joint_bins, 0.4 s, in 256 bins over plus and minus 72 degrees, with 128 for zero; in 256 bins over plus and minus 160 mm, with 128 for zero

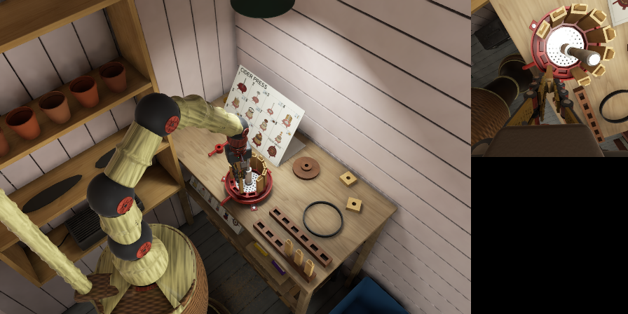R joints 45 4 44 94 -1 39 -55, 380 -351 185, -2 0 -100, 19 -98 0, 13. Torso joints 435. Base. Camera -497 -314 1442, 61 -2 -79, -9 -99 -5

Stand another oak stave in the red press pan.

119 134 127 123 129 128 145 0 128 128 128 128
